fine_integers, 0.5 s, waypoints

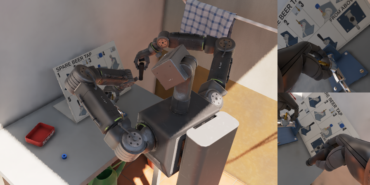R 534 -235 220, 0 0 -100, 79 61 0, 21, tips 14 22 104, 20 56 105, 5 55 105, -9 36 47, -18 35 43. L 503 -28 126, -1 -1 -100, -99 -17 1, 31, tips 12 -17 104, 21 -60 105, 5 -61 105, -8 -33 49, -18 -33 44. Base. Camera -521 727 1130, 59 -54 -60, -63 -77 6
53443,-23548,22041,13924,28158,-1,2058,1366,2205,10442,2036,5565,10525,461,5483,10510,-873,3619,4736,-1829,3492,4290,50308,-2774,12564,23874,-20154,-35,3122,1222,-1668,10443,2093,-6022,10518,468,-6079,10496,-799,-3343,4871,-1782,-3305,4398,0,0,0

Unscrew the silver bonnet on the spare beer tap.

53414,-23645,22036,13925,28158,31,574,1454,3452,10127,1940,5057,10386,467,4960,10321,-882,3635,4721,-1775,3483,4353,50292,-2666,12932,30166,-8868,-35,1649,1443,-3667,9912,1902,-4947,10291,533,-5148,10206,-847,-3484,4757,-1790,-3449,4285,-3,6,0
